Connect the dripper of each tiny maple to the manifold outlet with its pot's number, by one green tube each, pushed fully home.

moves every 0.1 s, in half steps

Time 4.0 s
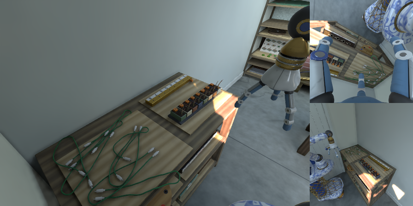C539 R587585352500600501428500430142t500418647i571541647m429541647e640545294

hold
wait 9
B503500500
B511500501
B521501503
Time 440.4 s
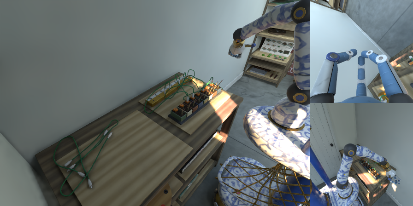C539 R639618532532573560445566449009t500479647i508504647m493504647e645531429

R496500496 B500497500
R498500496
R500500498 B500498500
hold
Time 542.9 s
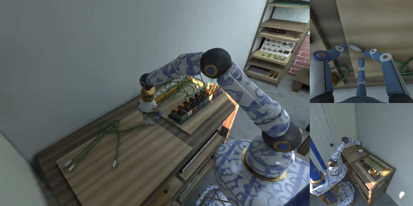C539 R487660416495600500402495481035t500454647i514508647m487508647e547558375

R492512495501498492500
R498512498
R502508500
R504506500
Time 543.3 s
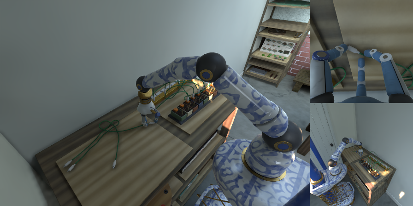C539 R486662415500600500402500480035t500454647i514508647m487508647e545560375

Rt500499499
R504504502
R504504502t500499499
hold
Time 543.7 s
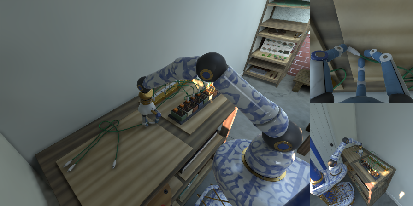C539 R486663415500600500402500480036t500453646i514508647m487508647e545560375

R502502500
Rt500500501
Rt500501502
Rt500503502
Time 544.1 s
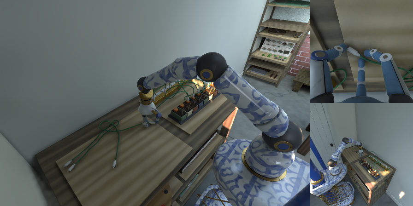C539 R486663415500600500402500480036t500452647i514508647m487508647e545560375

hold
Rt500504500
Rt500503499
Rt500502498
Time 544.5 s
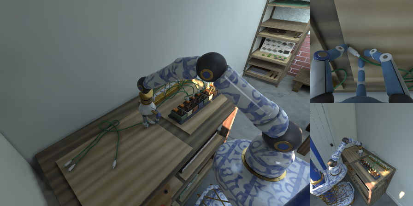C539 R487663415500600500402500480035t500454648i514508647m487508647e545560375

Rt500501497
Rt500500497
Rt500499498
Rt500499500
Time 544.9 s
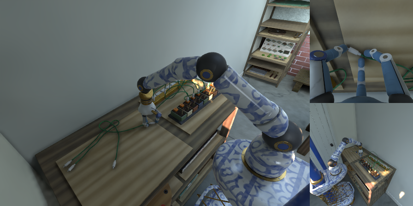C539 R486663415500600500402500480035t500454644i514508647m487508647e545560375

Rt500494502i497498500m503498500
Rt500500504i493496500m506496500
Rt500503504m506497500
Rt500503501
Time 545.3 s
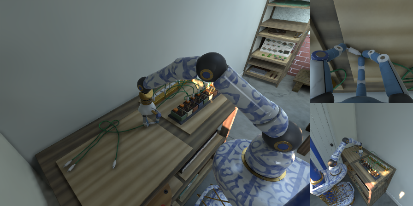C539 R486663415500600500402500480030t500451648i509505647m491505647e545560375

Rt500504499
Rt500505497
Rt500506496
Rt500506496
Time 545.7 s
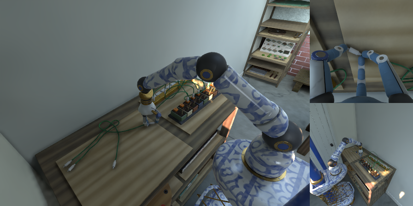C539 R486663415500600500402500480028t500453646i509505647m492505647e545560375

hold
Rt500502500
Rt500498504
Rt500494506
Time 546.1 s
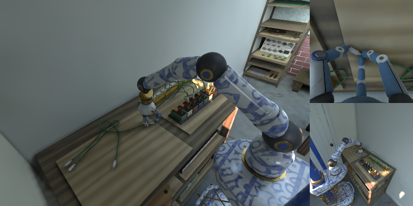C539 R486663415500600500402500480025t500457646i509505647m492505647e545560375

Rt500491506
Rt500490504
Rt500495501
Rt500502498
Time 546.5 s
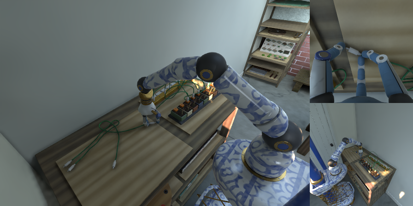C539 R486664415500600500402500480032t500447650i509505647m492505647e545560375

Rt500497496i503502500m496502500
R500496500t500500497i520511499m480512499
R500494500t500505498i519511499
R500494500t500511499
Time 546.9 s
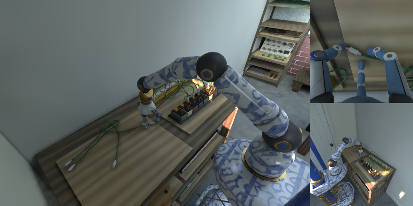C539 R486663415500600500402500480054t500450647i524514647m476514646e545560375

R500494500t500511500
R500492500t500512500
R500492500t500512500
R498488502t500506498i491495497m510494497
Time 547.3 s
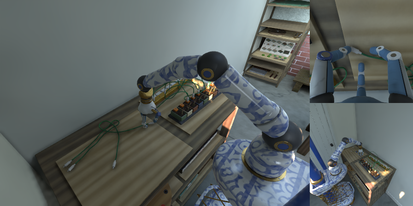C539 R486661415500600500402500480050t500465647i528516646m472516646e546559375

R494480502t500511496i482490493m519489493
R492478503t500511496i482490493m518490493
R492484501t500500502i508505503m492505503
R496492500
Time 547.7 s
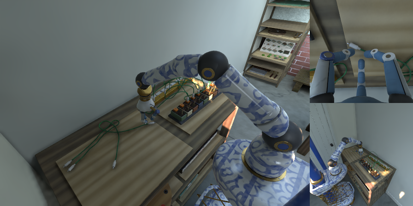C539 R485658415500600500402500480030t500472645i518511644m482511644e546559375

R498496500t500494503
hold
hold
Rt500494500i498498500m504498500
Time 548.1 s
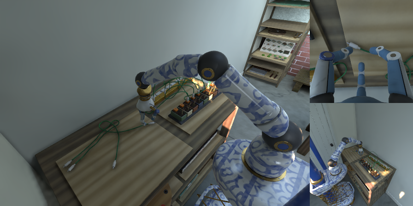C539 R485657415500600500402500480047t500467647i527516647m473516647e546559374

Rt500485500i486492500m514492500
Rt500487500
hold
hold
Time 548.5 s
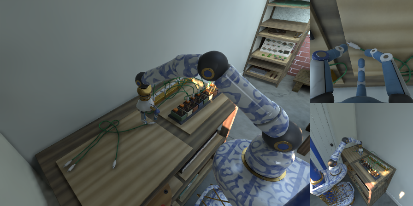C539 R485657415500600500402500480037t500454647i515508647m486508647e546559375

hold
hold
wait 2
R502514498500496500500
R501528494500492500500
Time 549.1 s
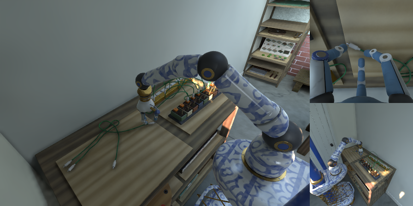C539 R485658415500600500402500479035t500454647i514508647m487508647e546559375

R499526494
R500514498
R502508500
R504506502
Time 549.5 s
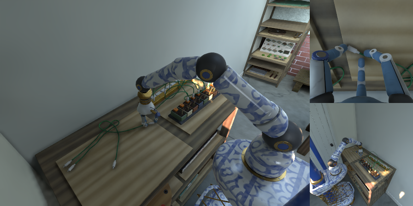C539 R485663415500600500403500477035t500453647i514508647m487508647e545560375

R504504502
R504504502t500499500
hold
R504502500
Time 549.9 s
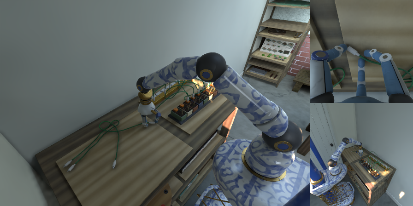C539 R486663415500600500403500477036t500453647i514508647m487508647e545560375

R502502500
Rt500501500
hold
Rt500502500
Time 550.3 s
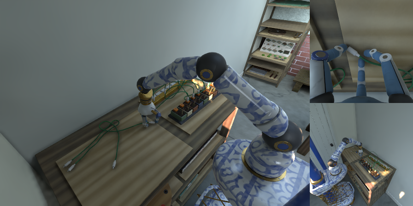C539 R486663415500600500403500477036t500453647i514508647m487508647e545560375

hold
Rt500502500
Ri493496500m506496500
Rt500501500
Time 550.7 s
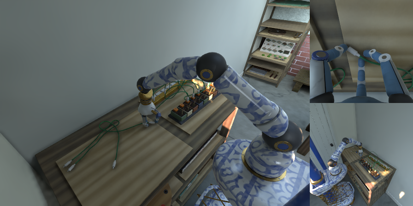C539 R486663415500600500403500477031t500453647i511506647m489506647e545560375

hold
hold
hold
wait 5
R498498496520502476500
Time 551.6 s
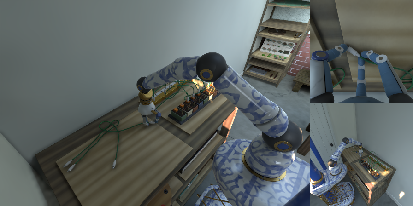C539 R486663415500600500403500477027t500453647i508504647m492504647e545560375

R494496495542504452500
R485496491555508437500t500499500
R487498493557514437500t500499500
R489500493552516445500
